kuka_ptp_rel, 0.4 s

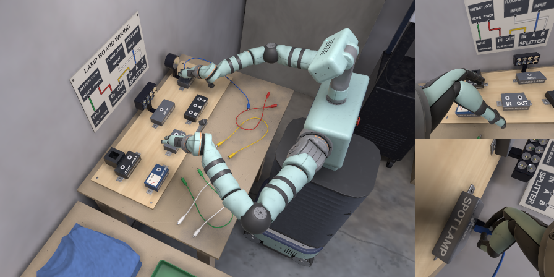R joints 83 27 -74 59 31 -65 30, 749 -125 950, 58 -66 -48, 75 66 -1, 0, tips 13 31 89, 15 49 92, 5 38 52. L joints 35 95 -15 116 94 -61 94, 517 332 1080, 23 -52 -82, -91 -41 0, 81, tips 13 10 103, 18 -89 104, 3 -89 105. Torso joints 232. Base. Camera 91 931 2120, 26 -51 -82, -89 -45 0

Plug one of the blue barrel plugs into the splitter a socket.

R: PTP_REL {A1 0.27, A2 1.27, A3 0.65, A4 2.00, A5 0.96, A6 -1.27, A7 -0.37}
R: SET_thumb({thumb_x -1.0, thumb_y -1.8, thumb_z 3.9})
R: SET_index({index_x -2.0, index_y 2.1, index_z 3.9})
L: PTP_REL {A1 -0.52, A2 0.44, A3 0.33, A4 0.24, A5 0.04, A6 0.45, A7 -0.01}
